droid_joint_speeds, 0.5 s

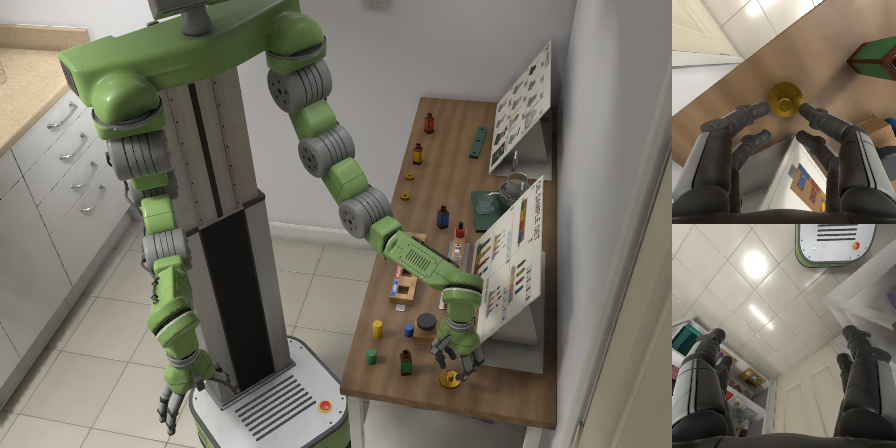R joints 20 -30 75 69 117 152 6, 413 -320 172, 0 0 -100, 0 100 0, 126, tips 18 -74 147, 18 74 147, -18 74 147, -18 -74 147. L joints 3 29 9 54 143 114 146, 604 220 43, 0 0 -100, -99 -11 0, 31, tips 18 23 147, 18 -23 147, -18 -23 147, -18 23 147. Torso joints 804. Base. Camera 1274 -527 1350, -63 42 -66, 60 80 -6

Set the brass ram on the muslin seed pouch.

[0.00, 0.00, 0.00, 0.00, 0.00, 0.00, 0.00, 0.00, 0.000, 0.000, 0.000, 0.000, 0.000, 0.000, 0.000, 0.000, 0.000, 0.000, 0.000, 0.000, 0.00, 0.04, -0.07, -0.06, 0.06, -0.13, 0.08, 0.76, 0.000, 0.000, 0.000, 0.000, 0.000, 0.000, 0.000, 0.000, 0.000, 0.000, 0.000, 0.000, 0.000, 0.000, 0.000, 0.000]
